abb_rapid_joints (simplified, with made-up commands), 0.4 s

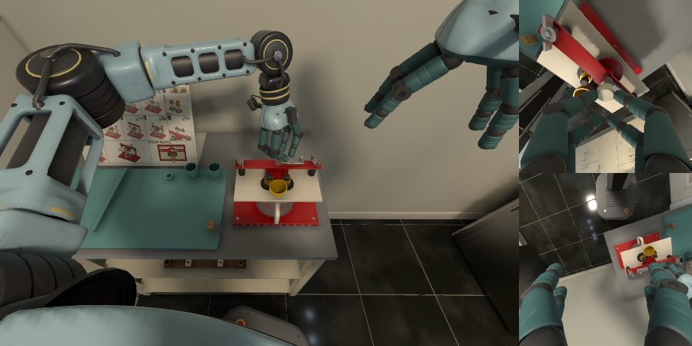R joints 152 29 -120 94 -38 95 142, 403 -120 420, 0 0 -100, 0 100 0, 112, tips 19 -66 131, 19 66 131, -19 66 131, -19 -66 131. L joints 103 33 -97 88 -66 83 26, 483 75 221, -13 -23 -96, 88 -47 0, 19, tips 19 18 131, 19 -17 131, -19 -11 129, -19 10 128. Torso joints 731. Base. Camera 127 22 585, 60 19 -78, 30 -95 0
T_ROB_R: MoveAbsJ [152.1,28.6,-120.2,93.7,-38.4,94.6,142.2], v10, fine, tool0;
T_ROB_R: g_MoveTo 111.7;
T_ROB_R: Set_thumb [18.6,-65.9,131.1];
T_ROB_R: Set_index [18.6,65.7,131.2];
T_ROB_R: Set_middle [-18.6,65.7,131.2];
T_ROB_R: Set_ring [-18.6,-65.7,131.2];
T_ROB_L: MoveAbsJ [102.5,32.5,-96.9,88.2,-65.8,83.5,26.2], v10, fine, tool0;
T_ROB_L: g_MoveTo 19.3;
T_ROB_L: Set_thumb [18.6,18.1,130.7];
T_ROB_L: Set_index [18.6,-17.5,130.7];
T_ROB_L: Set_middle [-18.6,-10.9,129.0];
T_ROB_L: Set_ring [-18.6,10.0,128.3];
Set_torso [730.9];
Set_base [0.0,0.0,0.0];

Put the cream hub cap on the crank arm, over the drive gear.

T_ROB_L: MoveAbsJ [102.2,32.1,-96.9,88.1,-66.2,82.7,26.4], v20, fine, tool0;
T_ROB_L: g_MoveTo 4.4;
T_ROB_L: Set_thumb [18.6,13.5,129.4];
T_ROB_L: Set_index [18.6,-9.5,128.3];
T_ROB_L: Set_ring [-18.6,9.8,128.1];
Set_base [0.2,0.1,0.0];
